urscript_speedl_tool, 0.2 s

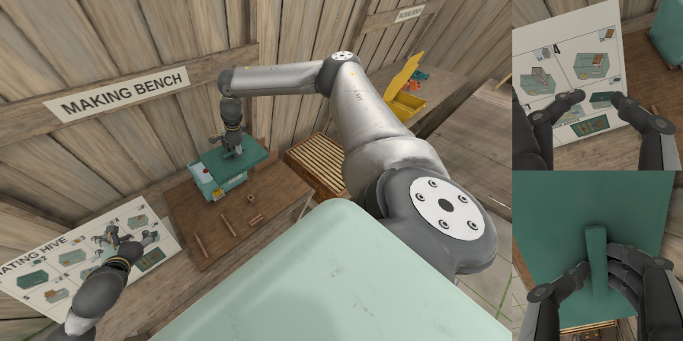R -98 542 526, -8 99 10, -59 -13 80, 17, tips 0 -16 144, 23 18 146, 0 18 147, -23 19 146. L -396 578 176, -34 64 69, 94 17 30, 30, tips 0 25 145, 23 -101 130, 0 -23 146, -23 -101 131. Base. Head -36 52. Camera 807, 0 79 61, 100 0 0

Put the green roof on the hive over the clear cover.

speedl(in_tool([0.157, 0.154, 0.023, 0.00, 0.00, 0.00]), a=5) # right
rq_move(251) # right
set_thumb([0.000, 0.000, 0.000]) # right
set_index([0.000, 0.000, 0.000]) # right
set_middle([0.000, 0.000, 0.000]) # right
set_ring([0.000, 0.000, 0.000]) # right
speedl(in_tool([0.000, 0.000, 0.000, 0.00, 0.00, 0.00]), a=5) # left
rq_move(194) # left
set_thumb([0.000, 0.000, 0.000]) # left
set_index([0.000, 0.000, 0.000]) # left
set_middle([0.000, 0.000, 0.000]) # left
set_ring([0.000, 0.000, 0.000]) # left
set_base([0.000, 0.000, 0.00])
set_head([0.00, 0.00])
